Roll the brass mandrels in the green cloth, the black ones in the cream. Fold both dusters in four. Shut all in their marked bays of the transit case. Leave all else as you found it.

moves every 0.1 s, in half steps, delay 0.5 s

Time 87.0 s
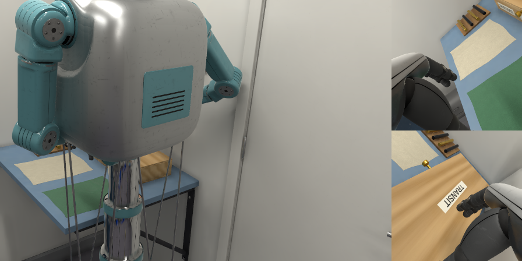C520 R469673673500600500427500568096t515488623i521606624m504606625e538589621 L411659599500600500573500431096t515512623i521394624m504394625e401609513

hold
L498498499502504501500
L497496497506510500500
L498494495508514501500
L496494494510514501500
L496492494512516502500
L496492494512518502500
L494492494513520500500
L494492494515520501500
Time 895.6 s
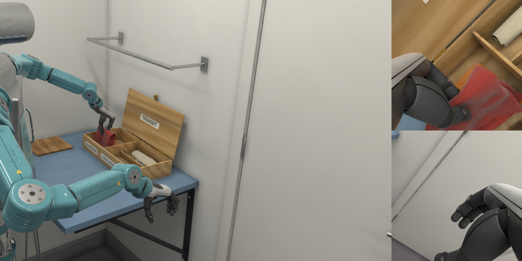C520 R487675531513599510579483559052t515513624i521580625m504580625e415628456 L408690726487599490423483439000t513465625i519449625m505450627e333609696

L510514508
L509514510
L510514508
L510512508
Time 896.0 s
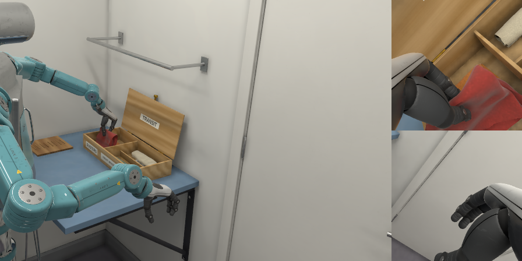C520 R487675531513599510579483559052t515513624i521580625m504580625e415628456 L410693728487599490423483439000t513465625i519449625m505450627e336611695

L510512508
L507512509
L508512507
L508512507
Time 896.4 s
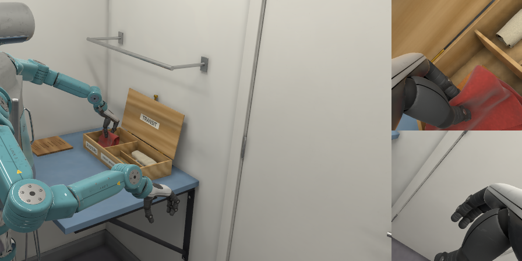C520 R487675531513599510579483559052t515513624i521580625m504580625e415628456 L413696730487599489423483439000t513465625i519449625m505450627e340614694

L508512507
L508512507
L508512507
L506512506
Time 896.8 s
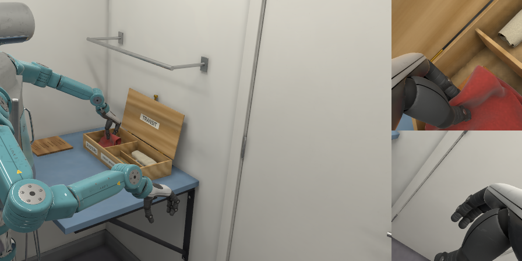C520 R488675531513599510579483559052t515513624i521580625m504580625e415628456 L415699732487599489423483439000t513465625i519449625m505450627e343616693

L506510506
L506510506
L507510505
L507510505500500500500
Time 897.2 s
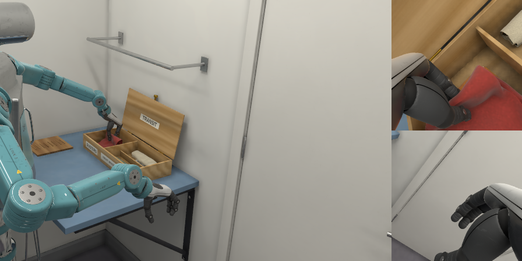C520 R488675531513599510579483559052t515513624i521580625m504580625e415628456 L416701734487599489423483439000t513465625i519449625m505450627e347619692

L507508505
L505506504
L504506506
L503504503
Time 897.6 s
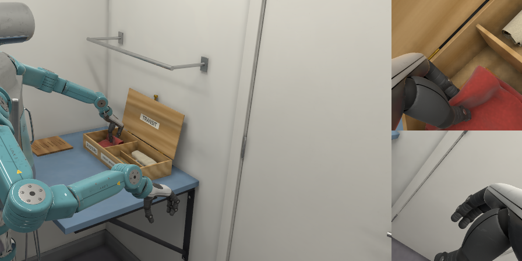C520 R487675531513599510579483559052t515513624i521580625m504580625e415628456 L418704735487599489423483439000t513465625i519449625m505450627e350621690

hold
hold
hold
hold
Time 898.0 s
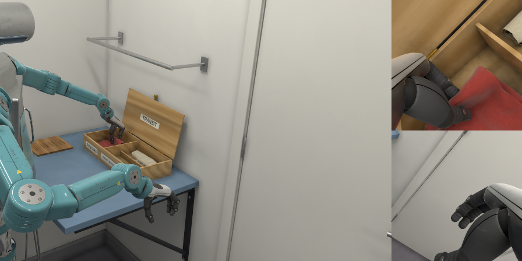C520 R488675531513599510579483559052t515513624i521580625m504580625e415628456 L419705736487599489423483439000t513465625i519449625m505450627e354623689

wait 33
Lt504478492i501513495m500508495
Lt503488496i502504498m499500497
L500498500t502500499i502490501m499489500
Lt501504499i501488500m500487500
Lt501506500i500487500m501489499
Li500493499m501495499
Lt500502500i500498500m500499499
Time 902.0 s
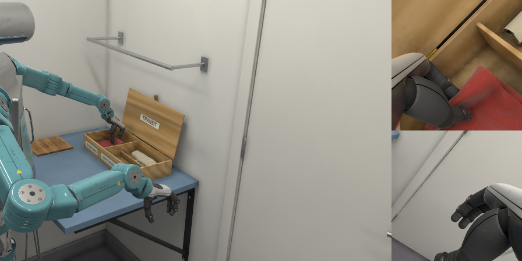C520 R488675531513599510579483559052t515513624i521580625m504580625e415628456 L419706736487599489423483439000t513465625i519449626m505450627e355623688

Li500501500
hold
L500498500
hold
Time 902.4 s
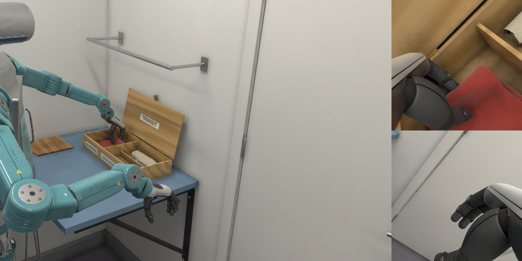C520 R487675531513599510579483559052t515513624i521580625m504580625e415628456 L419706736487599489423483439013t515467624i521439626m504438626e355623688

L500498500
L500496500
L501490503501500498500
L503486503501500496500
L504486501503500497500
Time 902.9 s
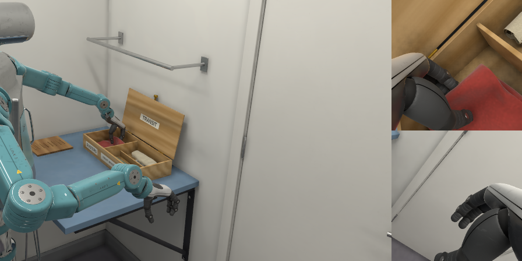C520 R488675531513599510579483559052t515513624i521580625m504580625e415628456 L419705736487599489423483439016t515469624i521437626m504437625e355623688

L504484501503500497500
L503482503504500495500
L503480503504500495500
L501480503504500495500e485482512
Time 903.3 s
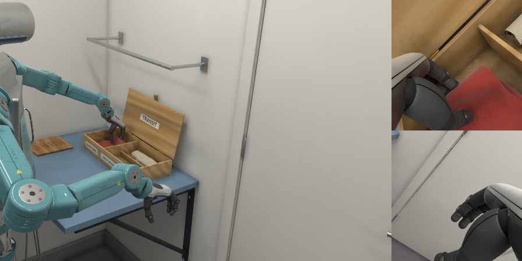C520 R488675531513599510579483559052t515513624i521580625m504580625e415628456 L419704737487599490423484439016t515469624i521437626m504437625e354622689

L502478501504500495500
L500478500504500495500
L498478499504500495500
L494478498504500495500
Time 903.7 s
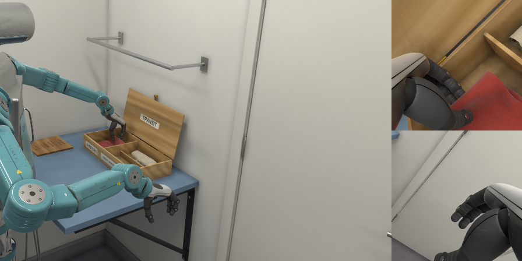C520 R488675531513599511579483559052t515513624i521580625m504580625e415628456 L420701737490599492422488438016t515469624i521437626m504437625e351620690

L493478495504500495500
L491478490504500495500
L487478489502500494500
L485480488502500494500
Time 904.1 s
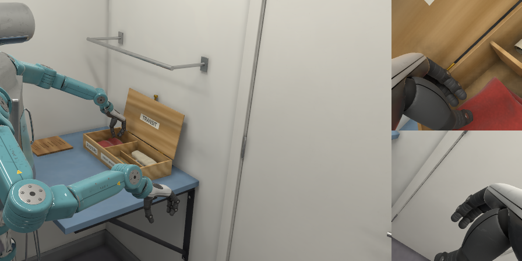C520 R488675531513599511579483559052t515513624i521580625m504580625e415628456 L421696738494600495422492438016t515469624i521437626m504437625e347617692

L485480488503500497500
L487480489503500497500
L487482489
L487484489501500498500
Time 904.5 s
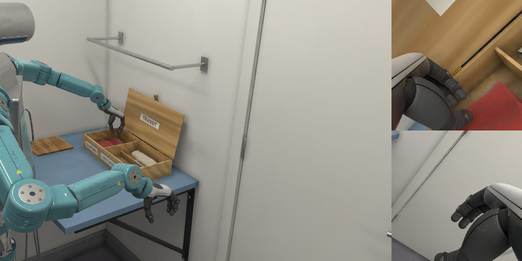C520 R488675531513599511579483559052t515513624i521580625m504580625e415628456 L420691737498600499422497438016t515469624i521437626m504437625e341614694

L486484491501498498500
L488484492501498498500
L489484490
L487486489501500498500
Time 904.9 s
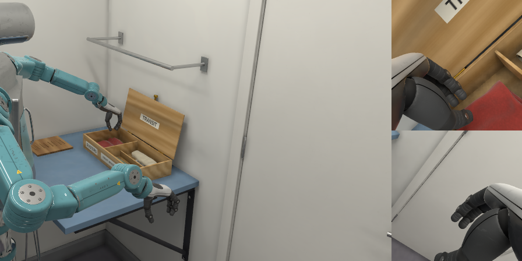C520 R488675531513599511579483559052t515513624i521580625m504580625e415628456 L417687734501600501422501438016t515469624i521437626m504437625e334610696

L487488489
L488490492501500498500
L490492492
L490492492501498498500
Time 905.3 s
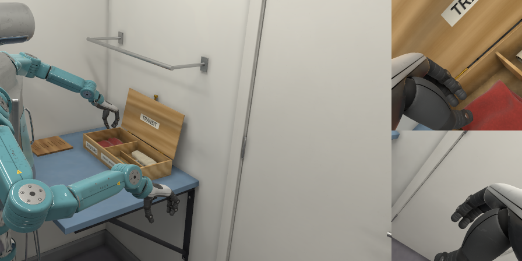C520 R487675531513599511579483559052t515513624i521580625m504580625e415628456 L414683732503600502423503437016t515469624i521437626m504437625e330607696

L493494495
hold
hold
L500500500
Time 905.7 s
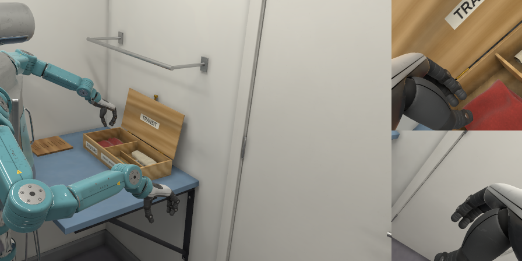C520 R487675531513599511579483559052t515513624i521580625m504580625e415628456 L411680730504600503423505437016t515469624i521437626m504437625e326604696

hold
L501498498503498499500t500506500i500494500m500495500
L501492496503494497500t500512500i500489500m500489500
L501488496503492497500t500513500i500488500m500487500
L503488497504490495500m500491500
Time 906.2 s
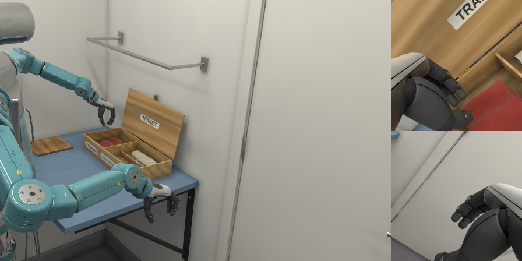C520 R488675531513599510579483559052t515513624i521580625m504580625e415628456 L410679729505600503423505436016t515469624i521437626m504437625e324603696

L503488497505488493500i500496500
L504486495505488493500
L504484495505488493500
L506484496505488493500
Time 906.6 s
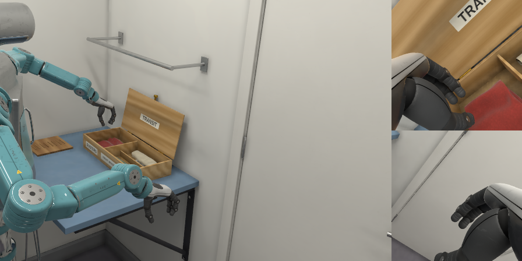C520 R488675531513599510579483559052t515513624i521580625m504580625e415628456 L410678729506600505425508434030t515476624i521430626m504430625e323603696

L506482496506486494500
L506482494507484492500
L509482493507484492500
L509482493505486491500
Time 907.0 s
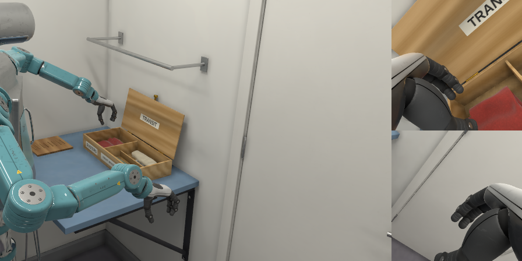C520 R487675531513599510579483559052t515513624i521580625m504580625e415628456 L411675728510599509431513428043t515482624i521424626m504424625e322602696

L508480494505484491500
L509480493507484492500
L511480493508484490500
L511480493504484489500
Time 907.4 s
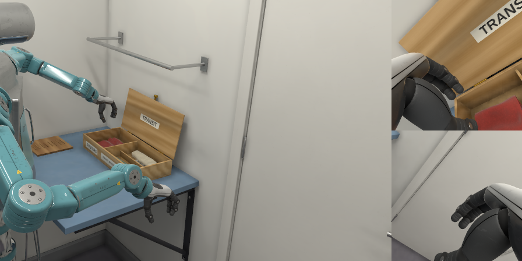C520 R488675531513599510579483559052t515513624i521580625m504580625e415628456 L412671727514598515441520422043t515482624i521424626m504424625e322602696

L511478493502484488500
L512478491501484485500
L513478492501484485500
L516476491501484485500
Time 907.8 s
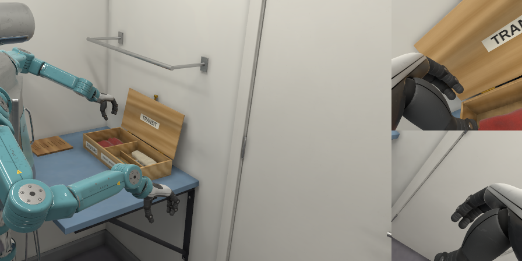C520 R487675531513599510579483559052t515513624i521580625m504580625e415628456 L415667726519596521452528417043t515482624i521424626m504424625e324603696

L518476491501484485500
L520476492499484485500
L520476492499482485500
L520476492502482484500
